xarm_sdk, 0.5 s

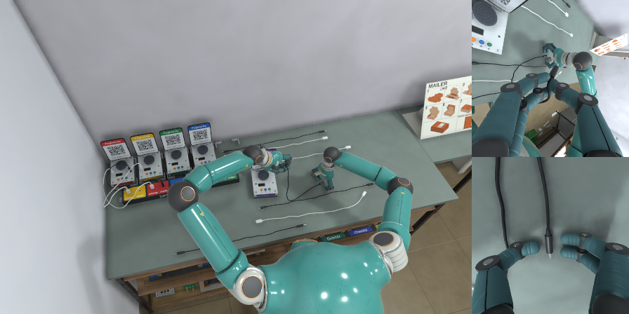R 536 -271 -1, 0 -1 -100, 96 27 0, 28, tips 0 -23 129, 12 22 130, -12 22 130. L 488 -38 297, 18 -66 -73, 11 -72 69, 0, tips 0 4 144, 12 -9 146, -12 0 145. Base. Camera -216 316 1388, 58 -12 -80, -22 -98 -1
right.set_servo_cartesian([536.0, -270.6, -1.5, -179.7, 0.6, 105.4])
right.set_gripper_position(187)
right.move_thumb(0.0, -23.1, 128.9)
right.move_index(11.5, 21.9, 129.6)
right.move_middle(-11.5, 21.6, 129.8)
left.set_servo_cartesian([487.5, -38.3, 296.8, 136.6, -3.3, 11.8])
left.set_gripper_position(0)
left.move_thumb(0.0, 4.5, 144.4)
left.move_index(11.5, -8.5, 146.4)
left.move_middle(-11.5, 0.2, 144.7)
base.move(0.0, 0.0, 0.0)

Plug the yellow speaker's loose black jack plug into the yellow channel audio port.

right.set_servo_cartesian([534.3, -270.7, -5.6, -179.4, 0.5, 105.4])
right.set_gripper_position(79)
right.move_thumb(0.0, -14.7, 126.5)
right.move_index(11.5, 14.0, 127.5)
right.move_middle(-11.5, 13.4, 127.9)
left.set_servo_cartesian([488.1, -38.6, 296.4, 136.6, -3.2, 11.8])
left.move_thumb(0.0, -13.4, 134.4)
left.move_index(11.5, 7.4, 139.4)
left.move_middle(-11.5, 11.9, 138.0)
base.move(0.0, 0.1, 0.0)
